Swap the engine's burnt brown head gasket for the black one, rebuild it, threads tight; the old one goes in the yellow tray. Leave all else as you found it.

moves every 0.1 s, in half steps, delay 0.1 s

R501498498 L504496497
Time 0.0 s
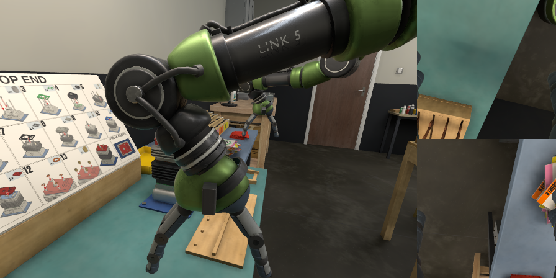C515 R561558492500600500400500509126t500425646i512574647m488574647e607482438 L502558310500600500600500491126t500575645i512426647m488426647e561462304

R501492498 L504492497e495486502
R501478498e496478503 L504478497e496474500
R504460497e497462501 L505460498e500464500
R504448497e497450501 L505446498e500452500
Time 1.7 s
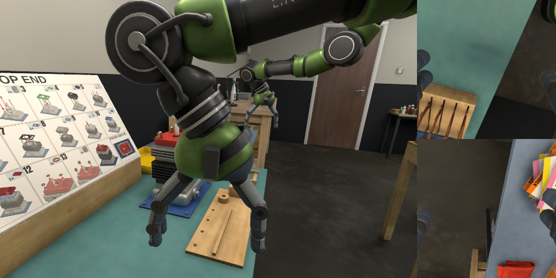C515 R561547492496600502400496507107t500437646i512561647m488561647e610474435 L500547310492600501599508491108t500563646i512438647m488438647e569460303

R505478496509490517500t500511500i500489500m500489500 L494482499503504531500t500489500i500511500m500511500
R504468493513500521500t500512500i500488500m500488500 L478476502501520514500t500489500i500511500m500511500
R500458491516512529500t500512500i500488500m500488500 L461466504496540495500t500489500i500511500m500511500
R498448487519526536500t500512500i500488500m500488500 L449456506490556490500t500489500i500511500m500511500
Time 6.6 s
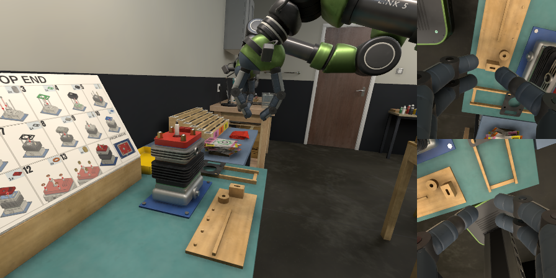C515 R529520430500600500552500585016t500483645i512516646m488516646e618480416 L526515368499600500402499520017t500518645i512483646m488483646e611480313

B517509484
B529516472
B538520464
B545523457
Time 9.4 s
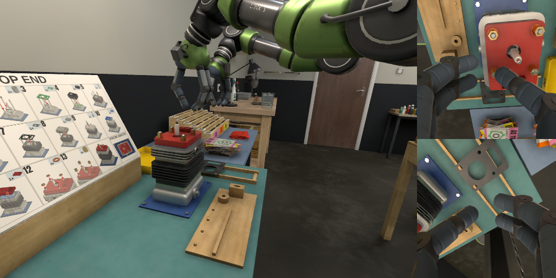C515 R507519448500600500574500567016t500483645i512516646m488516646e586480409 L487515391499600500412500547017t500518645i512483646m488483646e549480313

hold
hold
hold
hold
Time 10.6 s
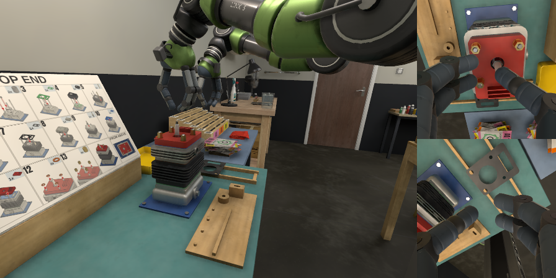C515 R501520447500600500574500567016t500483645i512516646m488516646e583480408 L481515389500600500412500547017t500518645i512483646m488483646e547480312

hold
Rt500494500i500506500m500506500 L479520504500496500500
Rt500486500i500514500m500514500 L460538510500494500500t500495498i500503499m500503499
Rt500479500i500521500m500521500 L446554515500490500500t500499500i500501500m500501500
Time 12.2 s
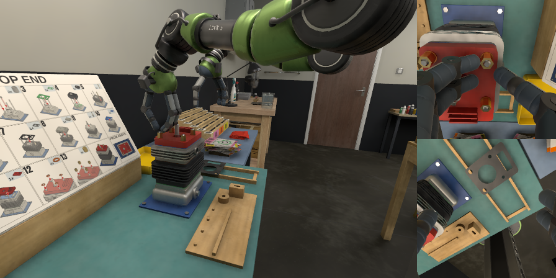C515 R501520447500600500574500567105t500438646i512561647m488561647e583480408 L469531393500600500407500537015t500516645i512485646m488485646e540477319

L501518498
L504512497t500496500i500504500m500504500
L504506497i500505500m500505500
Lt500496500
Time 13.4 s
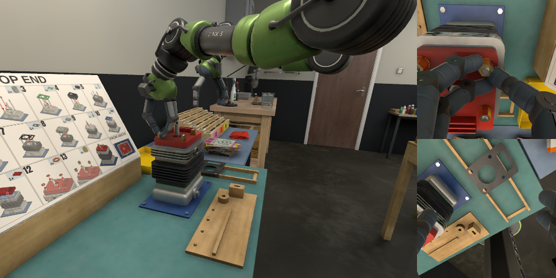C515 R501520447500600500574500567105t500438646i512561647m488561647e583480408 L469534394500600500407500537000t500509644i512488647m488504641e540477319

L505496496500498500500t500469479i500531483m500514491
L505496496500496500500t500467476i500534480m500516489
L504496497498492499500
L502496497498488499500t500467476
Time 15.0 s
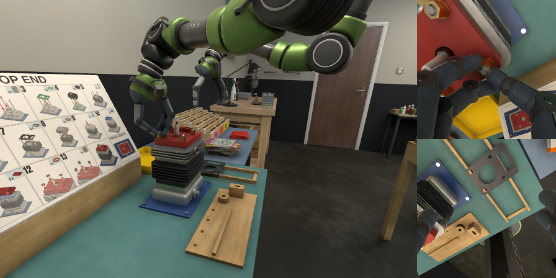C515 R501520447500600500574500567105t500438646i512561647m488561647e583480408 L467534393517598510416520449000t500508643i512488647m488505640e529469330

L504492497t500502500i500498500m500498500
L504490497t500502499i500497499m500497499
L504490497500498500500t500501499m500497500
L502482497500500500500
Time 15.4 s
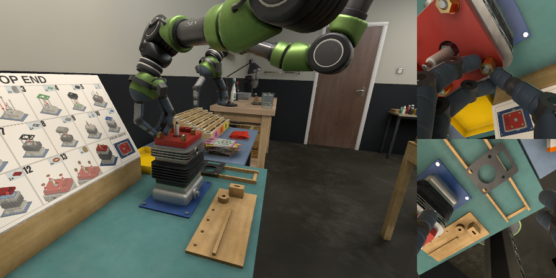C515 R502520447500600500574500567105t500438646i512561647m488561647e583480408 L467533393517598511419521445002t500513643i512485647m488503640e529468331

L504462497500510504500i500499500
L509440500500522509500
L533434514502544517500t500500501m500492503
L564442529503562523500t500501501m500488504
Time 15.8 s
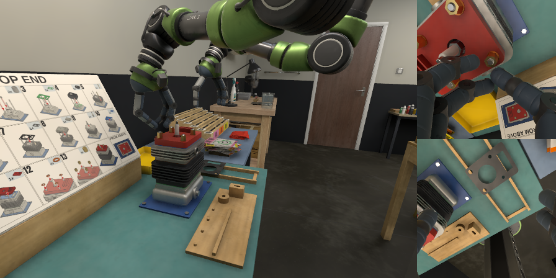C515 R501520447500600500574500567105t500438646i512561647m488561647e583480408 L469526394514599510413517454004t500513643i512485646m488500641e531470329

L592462540507576529500t500502502m500487505
L603482546508580530500t500502501m500490503
L597504543514582528500t500502501m500494502
L582522534516580525500
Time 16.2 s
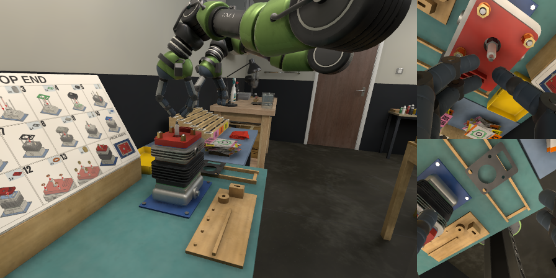C515 R502520447500600500574500567105t500438646i512561647m488561647e583480408 L484522401502599511400503497012t500515645i512485646m488487645e544477322

L555534521516566520500m500498501
L529540509515548515500
L512530502510528508500
L505518498505514503500
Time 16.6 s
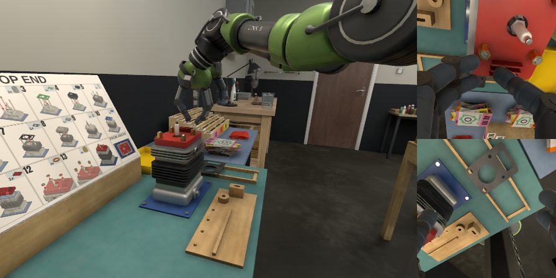C515 R501520447500600500574500567105t500438646i512561647m488561647e583480408 L490527404497598518404492528014t500516645i512485646m488485646e550480313

hold
hold
hold
hold
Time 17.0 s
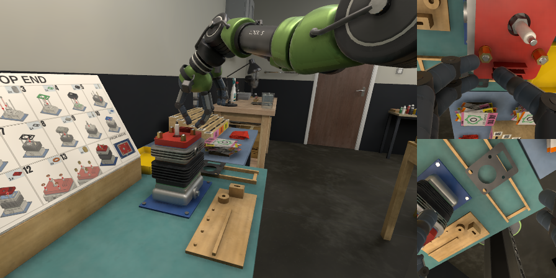C515 R501520447500600500574500567105t500438646i512561647m488561647e583480408 L491528404497598519405492530014t500516645i512485646m488485646e550481312

L500508496
L500518496500502500500
L500524496
L501522498
L501518498
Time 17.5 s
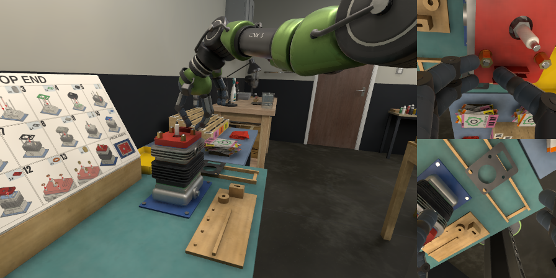C515 R501520447500600500574500567105t500438646i512561647m488561647e583480408 L490531404498598519405492531014t500516645i512485646m488485646e551481312

L501512498t500497500i500504500m500504500
L501506498t500496500
Li500505500m500505500
L502502497i500501500m500505500
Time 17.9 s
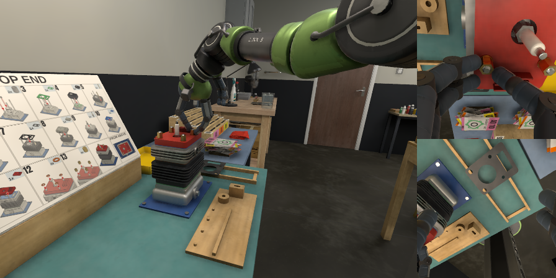C515 R501520447500600500574500567105t500438646i512561647m488561647e583480408 L490533404498598519405492531009t500513645i512487647m488488646e551481312

Lt500501500i500499500m500505500
Lm500505500
Lt500493497i500506498m500504498
Lt500477488i500518492m500515491
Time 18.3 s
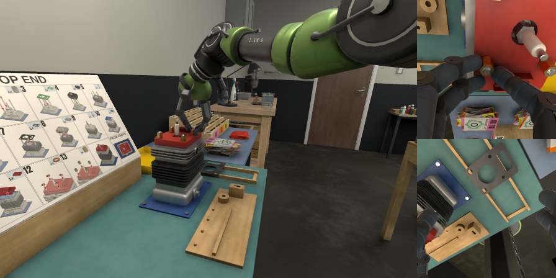C515 R501520447500600500574500567105t500438646i512561647m488561647e583480408 L490534404498598519405492531007t500514645i512487647m488494647e551481312

Lt500466477i500529485m500524484
Lt500464474i500531482m500524485
Li500532481m500517489
Lt500467476
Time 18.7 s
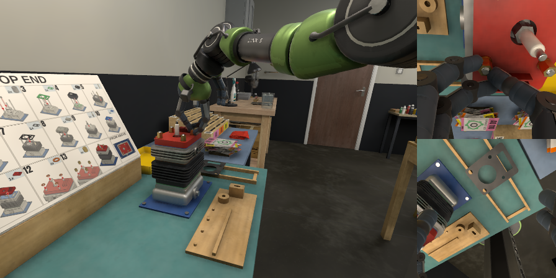C515 R501520447500600500574500567105t500438646i512561647m488561647e583480408 L490534404498598519405492531000t500509643i512488646m488506639e550481312

L505498496501498503500
L505498496501494503500
L505498496502490501500
L505498496503484502500
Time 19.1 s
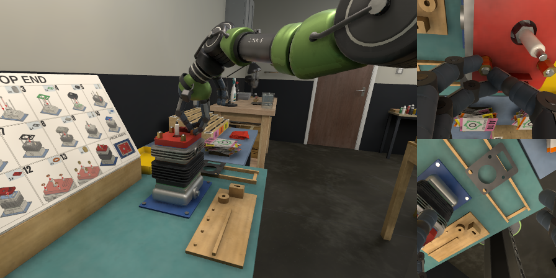C515 R501520447500600500574500567105t500438646i512561647m488561647e583480408 L490534404497598519405491529000t500509643i512488646m488506639e551481312

L505498496503476502500
L504498497505468503500
L502498497505460503500
L504498497505452503500
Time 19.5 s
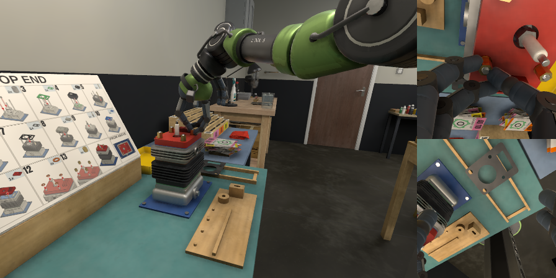C515 R501520447500600500574500567105t500438646i512561647m488561647e583480408 L490534404493598520401490513000t500509643i512488646m488506639e551480313

L504498497504446505500
L505500496506442506500t500468478i500533480
R501498498 L502504497504440505500t500473482i500533480m500513491
L502504497504440505500
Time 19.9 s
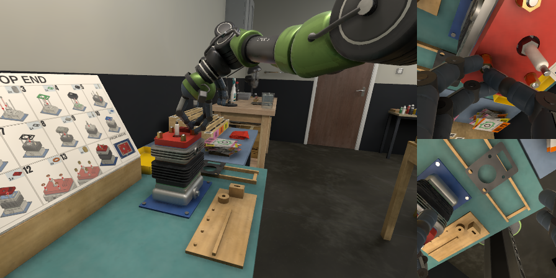C515 R501520447500600500574500567105t500438646i512561647m488561647e583480408 L490533404484597520402488482000t500505641i512488646m488507639e551479317

L502504497503446506500t500479487i500526486m500510493
L502502497503462504500t500492496i500509496m500504498
Lt500501500i500499500m500499500
L502500497500490500500t500502500i500498500m500498500
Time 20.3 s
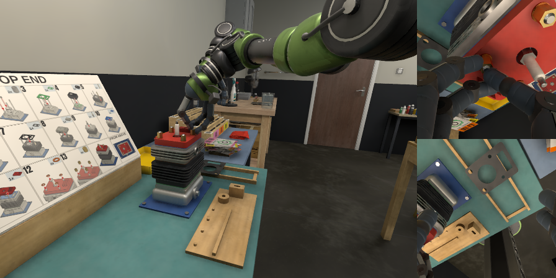C515 R502520447500600500574500567105t500438646i512561647m488561647e583480408 L490533404477596517410486459000t500506641i512488646m488505640e550478321

L502498497i500497500m500498500
L499494497t500499500
L499488497500502500500t500499500m500497501
L494478499502510497500t500504502m500487505
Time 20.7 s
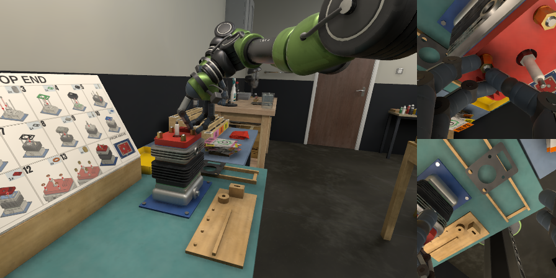C515 R501520447500600500574500567105t500438646i512561647m488561647e583480408 L490532404477596516410486458000t500507641i512485646m488504639e550478322

L486472501505520491500t500507503m500483506
L468474505510538483500t500507503
L454482509513552473500t500505502m500491503
L445490513514562467500t500503501m500495502
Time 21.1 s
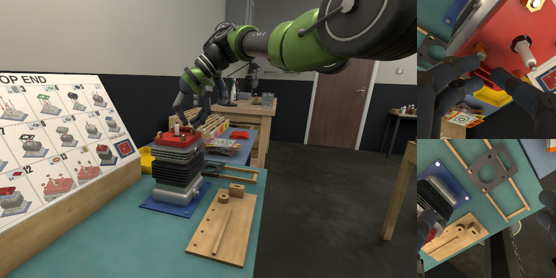C515 R502520447500600500574500567105t500438646i512561647m488561647e583480408 L487529405486597521405493470010t500514644i512485646m488489644e549478320

L442494514512568466500t500502501
L445496513511570465500m500497501
L450494511507568467500m500499501
L460494510504556472500
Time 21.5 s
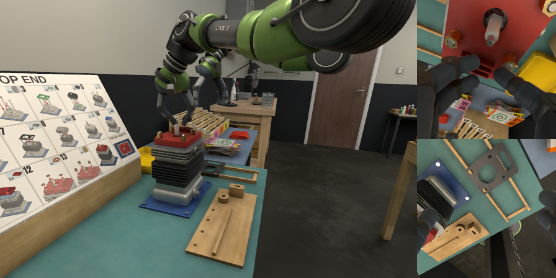C515 R501520447500600500574500567105t500438646i512561647m488561647e583480408 L477528408519595526402517512014t500516645i512485646m488485646e537475323

L469496506503542479500
L482496504502526488500
hold
hold
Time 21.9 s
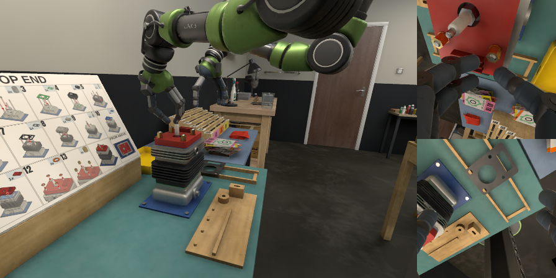C515 R501520447500600500574500567105t500438646i512561647m488561647e583480408 L474528409533592522408525531014t500516645i512485646m488485647e530470327

hold
hold
hold
L500510496498500499500
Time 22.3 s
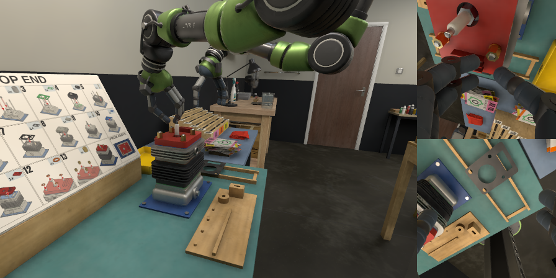C515 R502520447500600500574500567105t500438646i512561647m488561647e583480408 L474528409533592522408525531014t500516645i512485646m488485647e530470327

L500522496498498499500
L502526497
L501524498
L501518498
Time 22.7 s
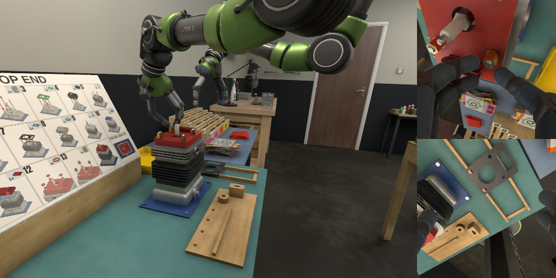C515 R501520447500600500574500567105t500438646i512561647m488561647e583480408 L473532409533592521408526530014t500516645i512485646m488485647e529470328

L501512498t500496500i500503500m500505500
Li500504500
L502504497t500496500i500504500m500506500
Lt500495500i500499500m500506499
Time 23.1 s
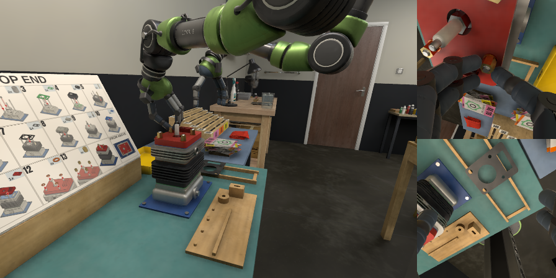C515 R502519447500600500574500567105t500438646i512561647m488561647e583480408 L473533409533592521408526530009t500513645i512487647m488487647e529470328

Lt500501500i500499500m500507499
Lt500501500m500507499
hold
Lm500508499
Lt500492497i500505498m500509496
Lt500477488i500517493m500521490
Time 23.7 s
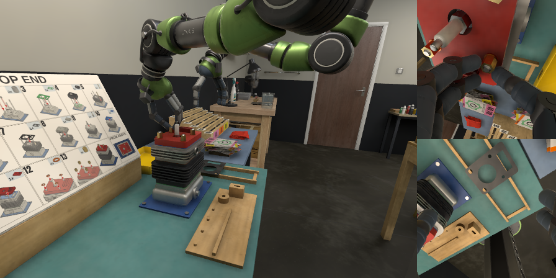C515 R502520447500600500574500567105t500438646i512561647m488561647e583480408 L473533409533592522408526531008t500513646i512487646m488488648e529470328

Lt500465477i500528486m500531482
Lt500465474i500531482m500525483
Lt500468476i500533481m500519487
Lt500469478m500516489
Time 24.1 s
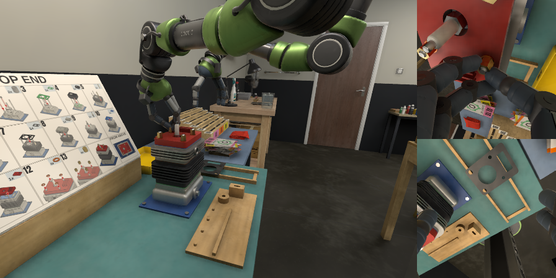C515 R501520447500600500574500567105t500438646i512561647m488561647e583480408 L473534409533592521408526530000t500507642i512487646m488505640e529470328

L506498494499498502500
L506498494497494501500
L505498496497490501500
L505498496495484502500
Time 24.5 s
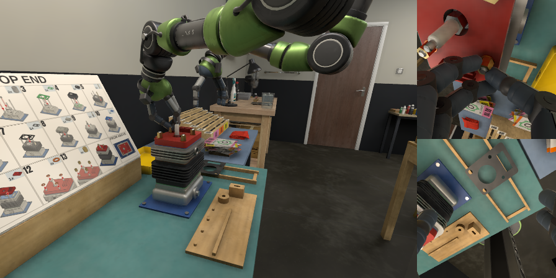C515 R501520447500600500574500567105t500438646i512561647m488561647e583480408 L473534409532592521407526528000t500507642i512487646m488505640e529470328

L505498496492478502500
L505498496489470503500
L505498496486462501500
L505500496484456500500
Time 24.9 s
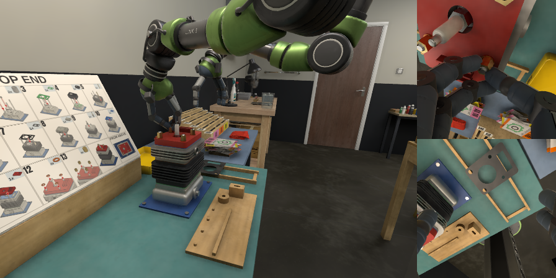C515 R501520447500600500574500567105t500438646i512561647m488561647e583480408 L473534409528594521404526512000t500507642i512487646m488505640e530469329

L505500496481450501500
L505500496479446500500t500470479i500534480
L505500496479442497500
L504500497478444495500
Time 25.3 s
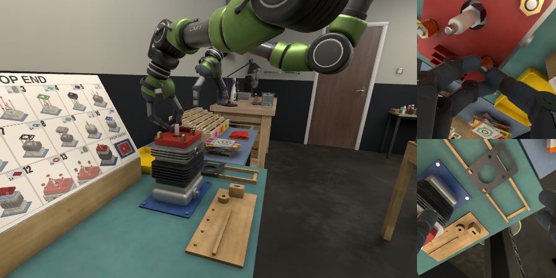C515 R501520447500600500574500567105t500438646i512561647m488561647e583480408 L472534409523596518405526481000t500507642i512487646m488505640e529467334

L504500497481448494500t500476486i500527486m500512493
L504498497487464495500t500492496i500510496m500504498
L505496498492480498500t500501500i500499500m500499500
L505496498t500502500i500498500m500498500
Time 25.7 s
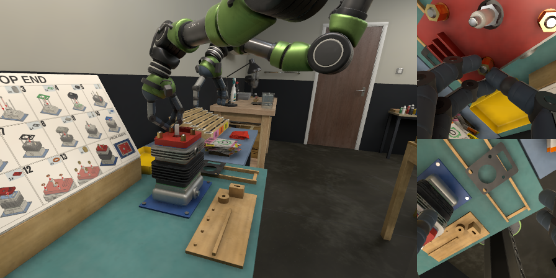C515 R501520447500600500574500567105t500438646i512561647m488561647e583480408 L472534409522596515413526458000t500509643i512486646m488504641e527463339

L505494498t500502500i500497500m500498500
L504490497
R498500495 L504482497500502500500i500499500m500499500
R488506477500494500500 L504460497499510502500t500499499i500502500
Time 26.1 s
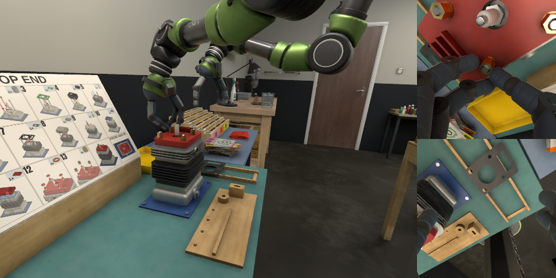C515 R501520447500600500574500567105t500438646i512561647m488561647e583480408 L472533409522597514413526457002t500512643i512484647m488502641e527462339

R474516456500488500500 L507440492497522505500
R459526434500484500500 L519434470494540510500t500500501m500491502
R448532421500482500500 L537442443493558517500t500503502m500488504
R446534417500482500500 L553462417493570521500t500504502i500499500m500487504
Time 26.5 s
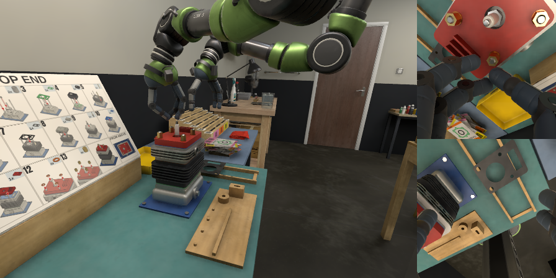C515 R495524438501600500569500572105t500438646i512561647m488561647e581480407 L475523406519598508406520474005t500512644i512486646m488495643e531467335

R449532419501482503500 L561482403494576524500i500499500m500491503
R457528430499482502500 L556504408496578523500t500503501m500494502
R465522444499482502500 L547524423498576524500m500496502
R478514465500486500500 L533536450500564521500
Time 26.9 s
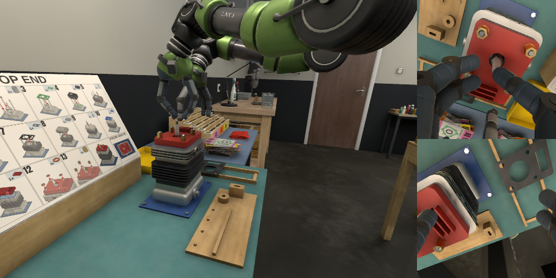C515 R488529427500600500561500579105t500438646i512561647m488561647e577479405 L483523391507600500402507516013t500516645i512485646m488486646e545478317

L517542473501546514500
R497502494 L509530489502528508500
hold
L502506497
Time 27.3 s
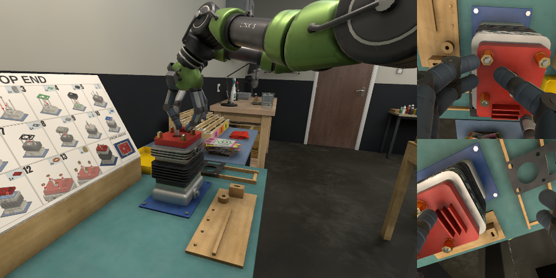C515 R486530425501600500558500581105t500438646i512561647m488561647e576479405 L485528388500600499407501536014t500516645i512485646m488485647e549481311

hold
hold
hold
L503510499
L503520499
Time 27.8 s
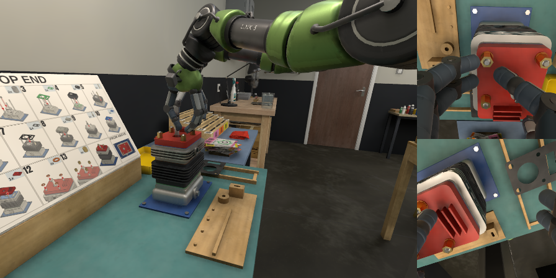C515 R486530425500600500558500581105t500438646i512561647m488561647e576479405 L485529388500600500407500537014t500516645i512485646m488485647e550481310

L503526499
L501524498
L501518498
R499500497 L501512498t500496500i500504500m500504500
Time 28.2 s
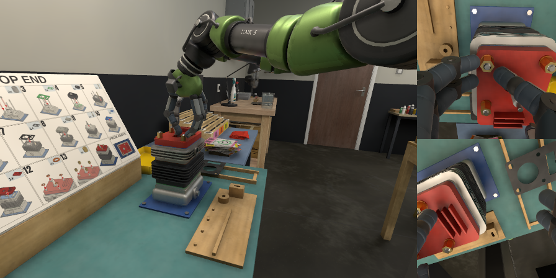C515 R486530425500600500558500581105t500438646i512561647m488561647e576479405 L485533388500600500407500537014t500516645i512485646m488485647e550481310

R480512498 Li500505500m500505500
R463524497499500502500 Lt500495500i500505500m500505500
R458524481 L501502498500498500500t500501500i500505500m500505500
R470518463 L501502498500496500500t500501500i500500499m500505500
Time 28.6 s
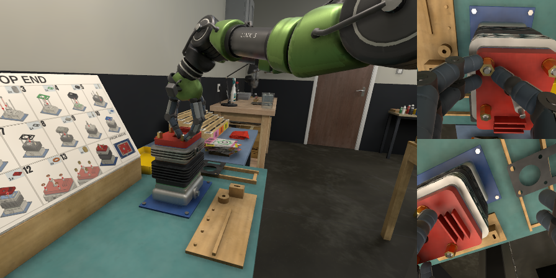C515 R482532425500600500558500581105t500438646i512561647m488561647e572477406 L485534388500600500407500537007t500513646i512488647m488490647e550481310

R500508454 L501500498500492500500m500505500
R529502457 L501498498500488500500t500491496i500508497m500505497
R547500478 L501496498500480500500t500476487i500520491m500516490
R553494504t500502500 L501496498501470498500t500465477i500531484m500525484
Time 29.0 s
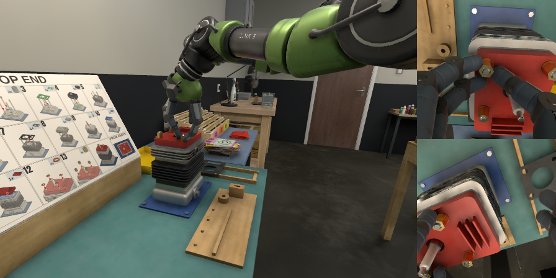C515 R481534419500600500559501581108t500435645i512561647m488561647e575479404 L485534388500600500405501532002t500511644i512488646m488496645e550481310

R534480533 L501496498501458498500t500471482i500528486m500517490
R512470548t500506501 L501496498502448497500i500528485m500511493
R479484541t500507501 L501496498504438497500t500469479i500531482m500513492
R457504524t500507501 L499496497504430497500t500466476i500533480m500515490
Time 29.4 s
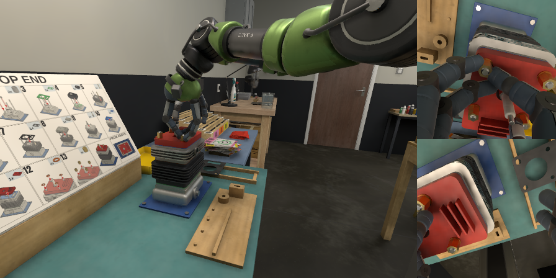C515 R487532422501600499557500582107t500436645i512561647m488561647e576479405 L484534388502600501400502509000t500509644i512489646m488505640e548480314

R455516491 L500496496504424497500
R472516464t500499500 L500496496505422498500i500534480
R503506454 L502494497505422498500
R530502459 L502494497505428498500t500474484i500527486m500511493
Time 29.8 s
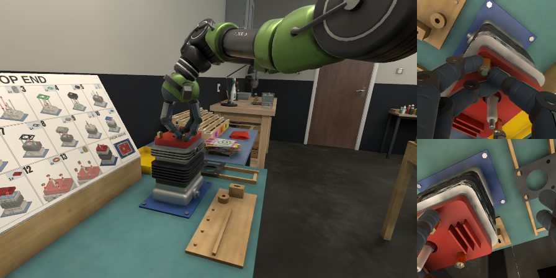C515 R479534422500600500558500581103t500441645i512561647m488561647e572477405 L484534388503600505405504468000t500509643i512489646m488506640e545478318

R547500481t500498500 L504494497503450499500t500490496i500510497m500504498
R553496507 L503492499502472501500t500501500i500499500m500499500
R534480533 Lt500502500i500498500m500498500
R510470547t500505502 L502492501t500502499i500497499m500497499
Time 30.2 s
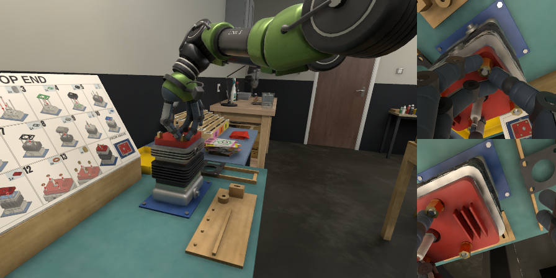C515 R485533419500600500558501581110t500434644i512561647m488561647e577480403 L484534387502600507417505444000t500511644i512487647m488505641e544477320

R478484540t500506502 L502490501t500501499m500497500
R455506523t500504501 L501488498t500501499i500497499m500497500
R457520490t500501500 L504490497500508500500t500513500i500489500m500479504
R471516466t500499499 L508494493500516500500t500524501i500482500m500469505
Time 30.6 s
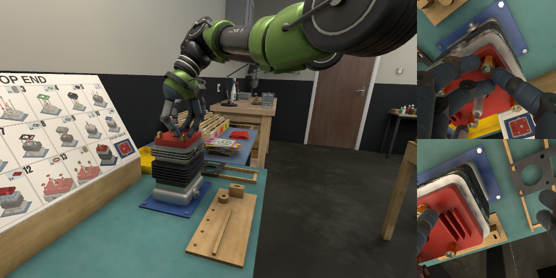C515 R482532425500600499558501581103t500440646i512561647m488561647e572477406 L484532388501600507418505444005t500514643i512484646m488501640e544477320

R503506454 L514496492497520501500t500528501i500476500m500463505
R531500458 L518494489497522501500t500528501i500473500m500465503
R548498479t500498500 L518494489499524502500t500527501i500472500m500467502
R552494506 L519496490499524502500i500479500m500475500
